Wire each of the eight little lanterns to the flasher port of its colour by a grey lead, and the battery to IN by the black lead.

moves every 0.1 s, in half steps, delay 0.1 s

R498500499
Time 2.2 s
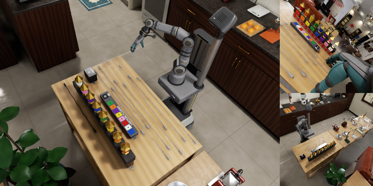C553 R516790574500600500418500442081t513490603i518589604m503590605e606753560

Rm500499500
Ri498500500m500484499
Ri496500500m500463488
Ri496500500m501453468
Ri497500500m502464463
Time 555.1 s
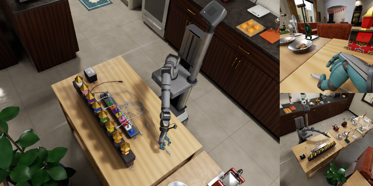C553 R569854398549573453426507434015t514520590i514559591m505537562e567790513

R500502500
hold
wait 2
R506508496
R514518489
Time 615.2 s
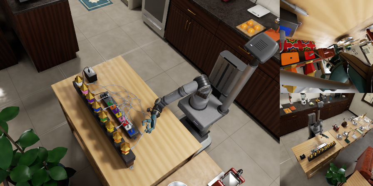C553 R527818417416483449540545420015t514520590i514558591m506536563e615760469

R505488516482530469500
R505488516481528466500
R505490516482528464500
R505492516484526463500
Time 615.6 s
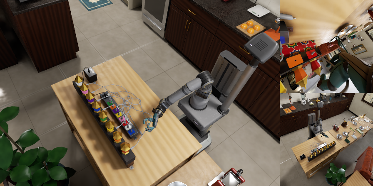C553 R527817420407493464532531410014t514520590i514558591m506536563e620756473

R505494516484526463500
R504494515485526462500
R504494515485526462500
R503494517485524462500t499500500
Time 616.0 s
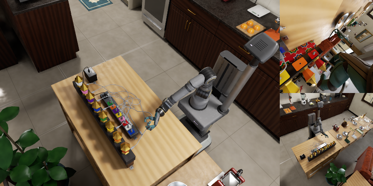C553 R528816423403512481521514403014t514520590i514558591m506536563e624753479

R503494517484524463500
R501494516483524463500
R501494516484526461500
R501494516484526461500
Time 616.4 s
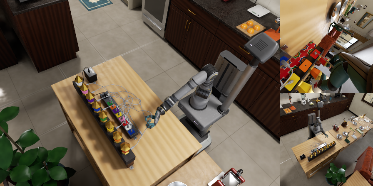C553 R529816426405530491510503401014t514521590i514558591m506536563e627751483

R500494518485526462500
R500496518484524463500
R500496518484524463500
R501496516484524463500
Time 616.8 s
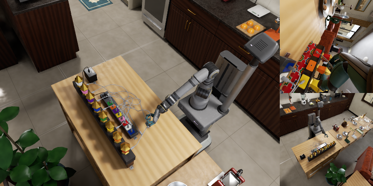C553 R530816429415553502492492401014t514521590i514558591m506536563e629751487

R501496516486522464500
R499496515487520467500
R498498513490518471500t501500500
R499498511490518475500
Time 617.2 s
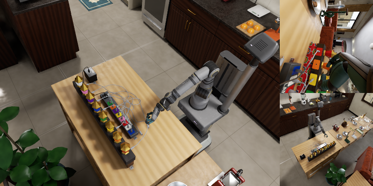C553 R530816432428569508477487403014t514520590i514558591m506536563e629750489

R499498511489518472500
R499498515487520467500
R497498519486522464500
R498500521486524464500
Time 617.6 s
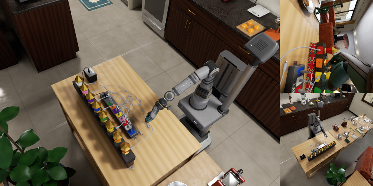C553 R530816434438578509467485407014t514521590i514558591m506536563e629750489

R497500519488522470500
R498500513492516476500
R498498508494510486500
hold
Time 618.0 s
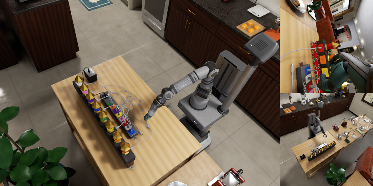C553 R531816437457590509452486413014t514521590i514558591m506536563e628751488

R499500502499502497500
hold
hold
hold
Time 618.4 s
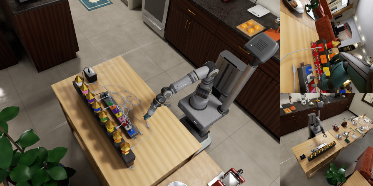C553 R531816437460591509450487415014t514521590i514558591m506536563e628751488

R498502499501494498500t500501500i500499500
R499506497501488498500t500502500i500498500
R497512496502478496500t500503499
R497516496504470495500t500502500i500498500
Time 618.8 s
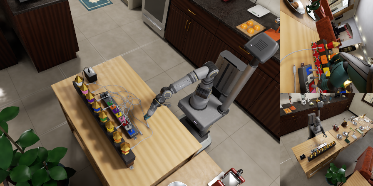C553 R531816437461591509451487414014t515521590i514558591m506536563e628751487

R496518494505462494500
R495520493505458494500t500503499i501496499m500500498
R495522493504456493500t500501500i500499500m499500500
R495522493504454491500t500501499i500498499m500500499e459520465
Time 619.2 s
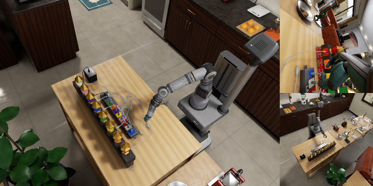C553 R531819436462592505466491406011t515523590i514556591m506536562e624752484

R496524494504454491500t500500501i500499501m500500501
R495522493506454492500t500499500i500499500
R495524493506456492500t500503499i500497499m500500499
R494524495506456492500t500504500i500496500m500501500
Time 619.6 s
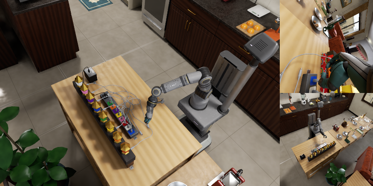C553 R530823435466594498492495400008t515524590i515554591m506536562e617755479

R495524496504456491500
R496524494504456491500t500503501i500497501m500500501
R496524494506456492500
R495524493506456492500t500502500i500497500
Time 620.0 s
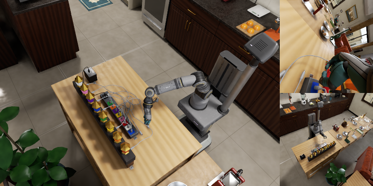C553 R530827433473596492521498402003t515528590i515550592m506537562e608761475

R491532491505456494500t500503500i500498500
R487542489505458494500t500500499i500498499
R484562488503466495500t500503498i501495498m500500498
R481576484503478495500t500499500i500499500m499500500
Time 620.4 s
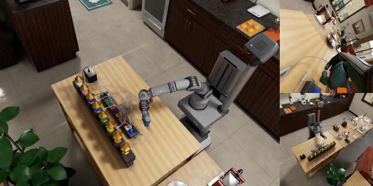C553 R529833432479597490545500411000t515530590i515547592m506536562e599769471

R477584484502488496500t500503499i500498499m500500499
R477584484t500500501i500502501m500500501
R478580487t500501500i500499500
R481574489t500500501i500501501
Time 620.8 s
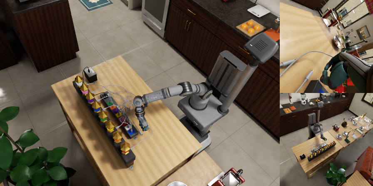C553 R525846429483598489555500416000t515532589i516545591m505536561e590779469

R487564491
R493554496
R496544498i500501500
R501538503
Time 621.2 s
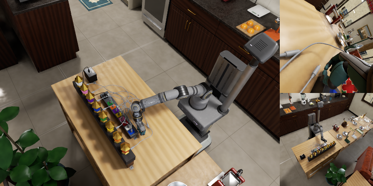C553 R523858427483598489555500416000t515532590i516546592m505536562e587786467

R512526508
R522514515
R531504519
R531498522
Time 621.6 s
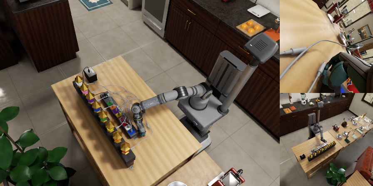C553 R524863428483598489554500416000t515532590i516547592m505536562e587787467

R533498523
R532492520500500500500t500498500i499502500
R524470514
R512446508t500497500i499503500
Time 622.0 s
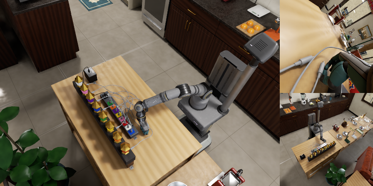C553 R530863432483598489554500416000t515531590i516547592m505536562e590781467

R505426504t500497500i500503500
R499422502
R500430500t500498500i500502500
R500446500
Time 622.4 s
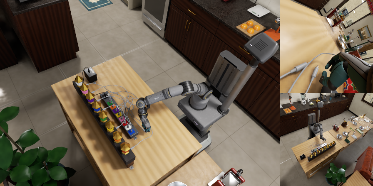C553 R531853433482598489554500416003t515528590i515551592m505536562e594775469

R500468500
hold
hold
hold
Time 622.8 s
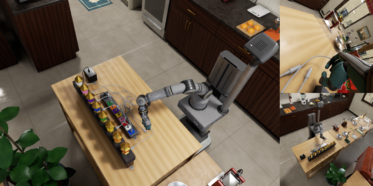C553 R531846433483598489554500416004t515527590i515552592m505536562e595773470

hold
R499498502499504497500
R496496503499510493500t500499500i500501500
R494492504500518487500
R490490506499524479500
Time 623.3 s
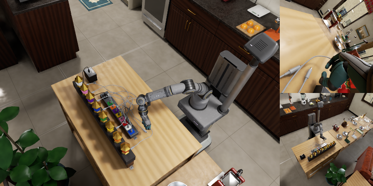C553 R531845433485598489552499414005t515527590i515552592m505536562e595773470

R489488508499528475500t500499500
R490488511500532473500t500499500i499501500
R488486510501534471500
R489486508499534470500t500498500i500502500
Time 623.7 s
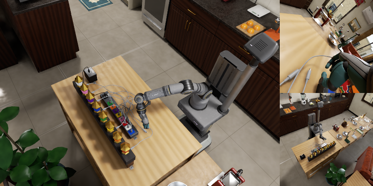C553 R530844434497599490536492407006t515526590i515553592m505536562e593775471

R489486508499534470500t500499500i500501500
R488488510499536470500t500498500i500501500
R490488511501536471500t500499500
R488488510498536472500t500499500i500501500
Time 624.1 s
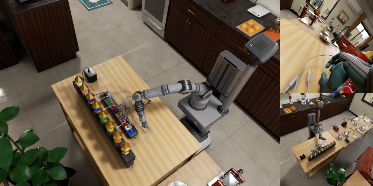C553 R529841436512599489514488402008t514524590i515554592m505536562e591776472

R488488510498534472500
R488488510498534472500t500499500i500501500
R490488511501534471500
R490488511501534471500t500498500i500501500
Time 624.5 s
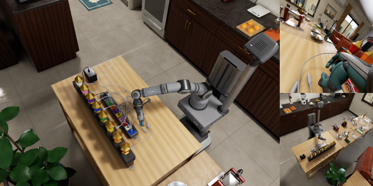C553 R527839437525596485492486401010t514524590i515555592m505536562e590777473

R489488513499534470500t500499500
R489488513499534470500t500499500i500501500
R490488511499536470500
R490488511501536471500t500499501i500501500
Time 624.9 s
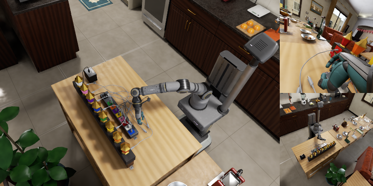C553 R526837439538590478470489405011t514523590i515556592m505536562e589778475

R490488511500536473500
R490490511500534473500t500499500i500501500
R493502510498534472500t500499500
R496520507498532472500
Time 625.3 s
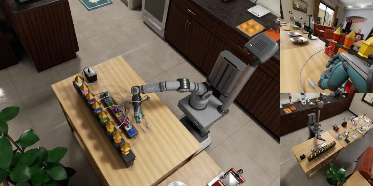C553 R525835440546583469450496413012t514522591i515557592m505536562e589777476

R501548503499530475500t500499500
R506570496500526478500
R511584492500520482500
R512586490499514488500
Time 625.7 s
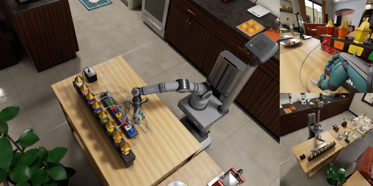C553 R525843440552575460436504423013t514521591i515557592m505536562e588778475

R511574492501510494500
R507554495500506496500
R504530497
hold
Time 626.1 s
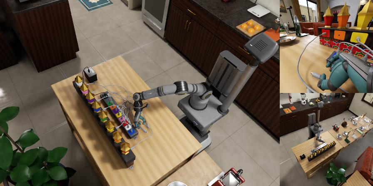C553 R527855439553573457432507427014t514521591i515557592m505536562e586782474

R500504500
hold
hold
R507508495t500501500
R515518487t500502500i500498500
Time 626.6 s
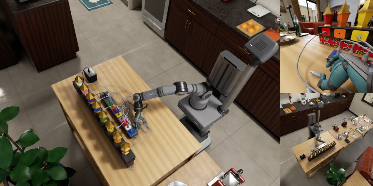C553 R527856439553573457432507427014t514521591i515557592m505536562e586783474

R523530480t500503499i500497499
R526538479502500501500t500502500i500498500
R519540485t500502499i500498499
R510534489t500500501i499501500
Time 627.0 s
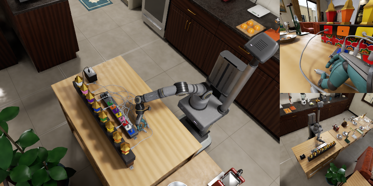C553 R531861436553573457432507427010t514523590i515555591m505536562e586782472

R504520497i500501500
Rt500499500
hold
hold
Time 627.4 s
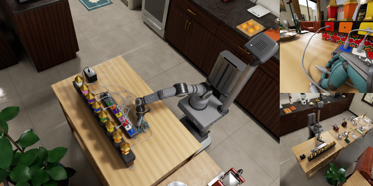C553 R531864435553573457432507427010t514523591i515555591m505536562e586784471

Rt500505500i500496501
hold
hold
Rt500498500i500496501
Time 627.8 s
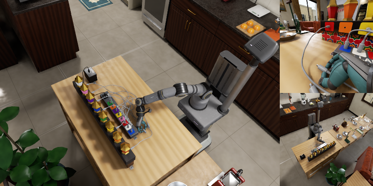C553 R531864435553573457432507427005t514527591i515552591m505536562e586784471

Ri500496501
Rt500500499i500499499
Rt501504498i501497498m500500498
Rt501508497i501495497m500500497
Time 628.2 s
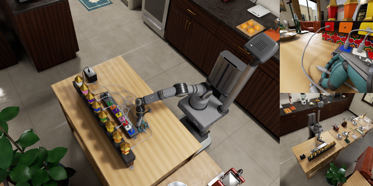C553 R531864435553573457432507427006t514525591i515549592m505536562e586784471

Rt501507497i501494497
Rt501508497i501493497m500500497
Rm500500497
Rt501508497
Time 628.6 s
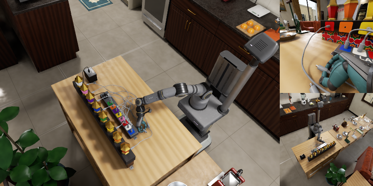C553 R532864435553573457432507427003t515527589i516548590m505537559e586784471

Rm500500497
Ri501493497
R500494500
R500482500t501508497i501492496m500500498
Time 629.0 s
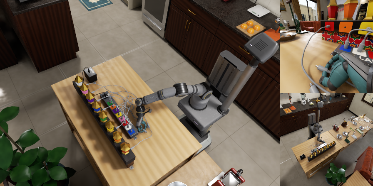C553 R532864435553573457432507427002t515528589i516548591m505537555e586784471

R497462501500504500500
R494438504499508502500t501506498i501494497m500501498
R490414506500514504500t501503499i501496498
R488392507500518504500
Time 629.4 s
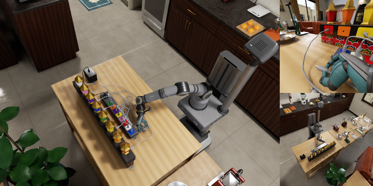C553 R531858435552574456430507429002t514528589i515548591m505537553e588781472

R483376507500524504500
R480370510499526506500
R476374513500530509500
R472386517500536509500
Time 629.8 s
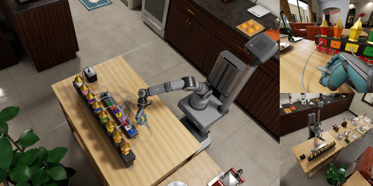C553 R528837436542575450420504440003t515527590i516548591m505538553e596770474

R466406519499542511500
R463432517499544511500
R460458518501544512500
R458480517501544512500
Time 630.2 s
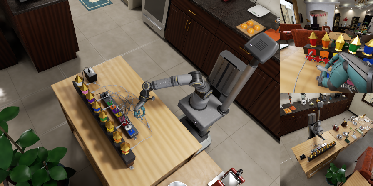C553 R522822439525577442408499460003t515527590i516548591m505538553e606761477

R458490517501544512500
R457496519501544512500
R458498517501544512500
R458498517500546513500
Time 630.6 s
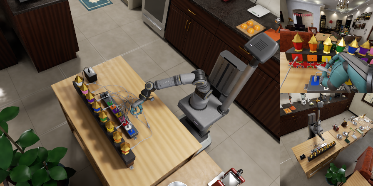C553 R515820442507578438402494481003t515527590i516548591m505538553e610759477

R458500517500546513500
R458498517500546513500
R458498517499544511500
R456498516501544512500
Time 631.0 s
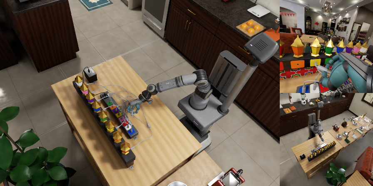C553 R507820445484578439401486508003t515527590i516548591m505538553e612758477

R456498516501544512500
R456500516501544512500
R458500517501546512500t500504499
R456500516501546512500
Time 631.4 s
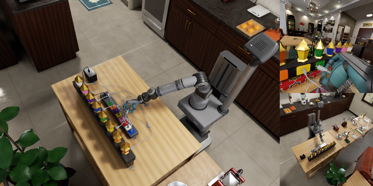C553 R498820448462576447409479535003t515527590i516548591m505538553e612759473

R455496514501546512500t500505498
R455496514500544513500t501506498i501495498
R455496514500544513500t501507497i501494497
R456498512500544513500t501506498
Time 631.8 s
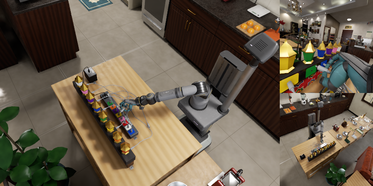C553 R490820451445573460423473558003t514528590i516548591m505538553e611766461

R454508508501542512500t501507498
R451530505499538511500t501506498
R453552497500530509500t501505498i500495498
R460568491t501504498i500496498
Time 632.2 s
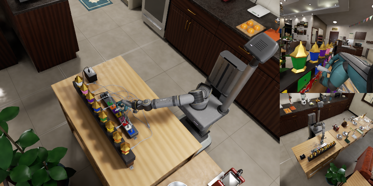C553 R482822453432569475440469574003t514528590i516548591m505538553e607777452

R469572487501510503500t501505498i501495497
R473570487t501504498
R478562487i501496498
R481550489
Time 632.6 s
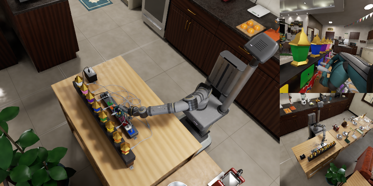C553 R477834451430568480446467577003t514528590i516548591m505538553e601789448

R488536492
R493522496
R496512498
hold
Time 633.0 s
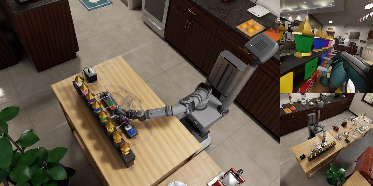C553 R475840449430568480446467577003t514528590i516549592m505538553e598796448

hold
hold
R495502497496498503500
R491502496496498505500
R487504494496498505500
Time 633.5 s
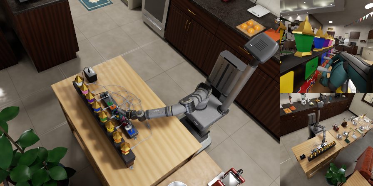C553 R474840449429567479446468577003t514528590i516549592m505538553e598796448

R486502493498498504500
R487500494
R489500495499500502500
hold
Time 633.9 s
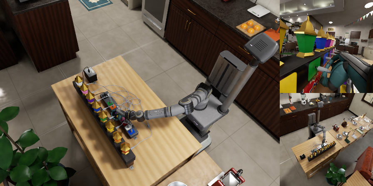C553 R472841448428566477446467577003t514528590i516549591m505538553e596799448

R495500496i501495498
Rt501505499
Rt501506498i501494497
Rt502507497i501493496
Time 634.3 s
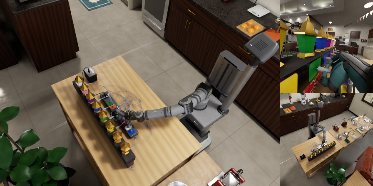C553 R472841448428565477446468578003t514528590i516548591m505538553e596799448

Rt502511495i502490494
R497500496500506500500t503519490i503482488m500500501
R500498496501510498500t505526482i504476480
R501500494501510498500
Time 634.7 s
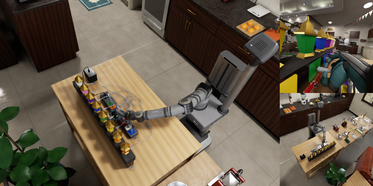C553 R471841448427565478447468579002t513529590i519549592m505538553e595799448

R499500497t506526481i504475478m500500499
R495500497499506502500
R493500496498510504500
R490500493498512504500
